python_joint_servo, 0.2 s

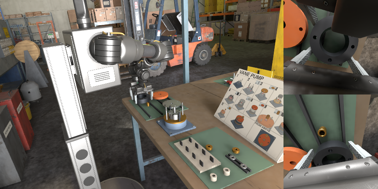R joints 79 -18 -113 80 -57 -10 103, 391 157 29, 2 20 -98, -100 10 0, 110. L joints 80 44 -116 117 -53 -16 62, 399 238 29, -1 -20 -98, -100 9 -1, 110. Torso joints 834. Base. Camera -148 -1005 575, 39 85 -37, 89 -45 -11
right.servo_j([1.380, -0.315, -1.977, 1.400, -0.999, -0.169, 1.799])
right.gripper.move(0.110)
left.servo_j([1.401, 0.760, -2.016, 2.042, -0.916, -0.273, 1.075])
left.gripper.move(0.110)
torso.move(0.834)
base.move(0.000, 0.000, 0.000)

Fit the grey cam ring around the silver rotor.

right.servo_j([1.413, -0.291, -1.930, 1.469, -0.998, -0.195, 1.836])
left.servo_j([1.436, 0.756, -1.988, 2.104, -0.930, -0.246, 1.129])
torso.move(0.835)
